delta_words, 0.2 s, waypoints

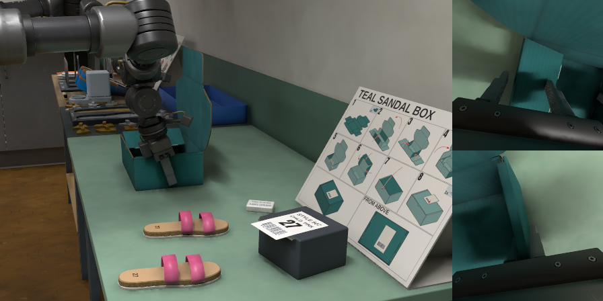R -132 440 1290, 29 95 9, 30 0 -95, 9. L -190 375 1503, 33 94 10, 31 0 -95, 66. Base. Camera 463, 0 27 96, 100 -1 0

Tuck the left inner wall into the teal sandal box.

R right 3 down 5 away 2 tipaway 1 tipright 3 close 9 L down 35 away 4 tipaway 0 close 29 B500500500
